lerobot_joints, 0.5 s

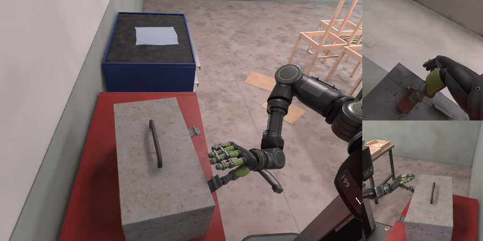R joints 87 75 60 139 -66 64 -51, 467 -55 1066, 91 34 -25, 24 7 97, 83, tips 16 -3 113, 25 99 110, 7 102 115, -11 102 110, -29 96 92. Torso joints 774. Camera 619 286 1585, -9 -72 -69, -100 8 5
{"j1.pos": 86.6, "j2.pos": 75.3, "j3.pos": 60.4, "j4.pos": 139.1, "j5.pos": -65.5, "j6.pos": 64.1, "j7.pos": -51.2, "grip.pos": 100, "thumb_x.pos": 15.8, "thumb_y.pos": -2.8, "thumb_z.pos": 113.4, "index_x.pos": 24.9, "index_y.pos": 99.2, "index_z.pos": 110.0, "middle_x.pos": 6.6, "middle_y.pos": 101.8, "middle_z.pos": 114.6, "ring_x.pos": -11.4, "ring_y.pos": 101.6, "ring_z.pos": 110.1, "little_x.pos": -28.9, "little_y.pos": 96.1, "little_z.pos": 91.7, "t1.pos": 773.5}

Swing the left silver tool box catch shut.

{"j1.pos": 90.9, "j2.pos": 72.8, "j3.pos": 63.9, "j4.pos": 136.5, "j5.pos": -58.1, "j6.pos": 60.6, "j7.pos": -52.0, "grip.pos": 100, "thumb_x.pos": 16.8, "thumb_y.pos": -1.8, "thumb_z.pos": 113.4, "index_x.pos": 24.9, "index_y.pos": 100.3, "index_z.pos": 109.9, "middle_x.pos": 6.5, "middle_y.pos": 101.5, "middle_z.pos": 114.6, "ring_x.pos": -11.4, "ring_y.pos": 101.7, "ring_z.pos": 110.1, "little_x.pos": -29.2, "little_y.pos": 97.4, "little_z.pos": 90.8, "t1.pos": 773.5}
